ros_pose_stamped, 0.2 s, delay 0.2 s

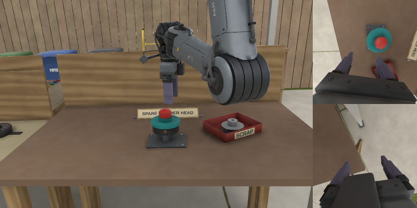R 315 -233 129, 0 0 -100, 0 -100 0, 94. L 250 383 206, 0 0 -100, 100 -4 0, 67. Base. Camera -546 221 467, 91 25 -33, 24 -97 -5
right_pose: {position: {x: 0.3155, y: -0.2326, z: 0.1293}, orientation: {x: 1.000, y: 0.000, z: 0.000, w: 0.000}}
right_gripper: {position: 0.0940}
left_pose: {position: {x: 0.2498, y: 0.3830, z: 0.2064}, orientation: {x: 0.720, y: 0.694, z: 0.001, w: 0.000}}
left_gripper: {position: 0.0675}
base: {forward: 0.0000, left: 0.0000, turn_left: 0.000}

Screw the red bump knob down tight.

finished: true
